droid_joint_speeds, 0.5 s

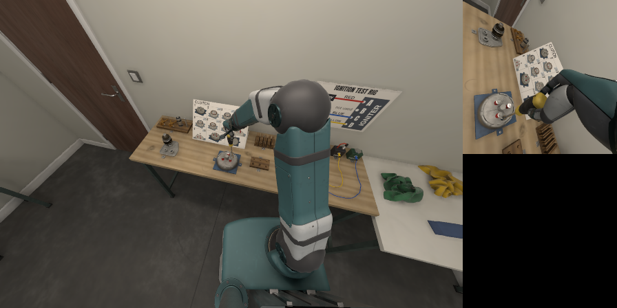R joints -19 27 112 4 -10, 588 192 300, 4 -9 -99, 89 45 -1, 15, tips 15 26 124, 15 67 126, 6 45 63. Torso joints 833. Base. Head 1 54. Camera 14 175 925, 59 1 -81, 2 -100 0

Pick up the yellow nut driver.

[0.00, 0.01, -0.01, -0.01, 0.00, 1.00, 0.000, 0.000, 0.000, 0.000, 0.000, 0.000, 0.000, 0.000, 0.000, 0.000, 0.000, 0.000, 0.000, 0.00, 0.00]
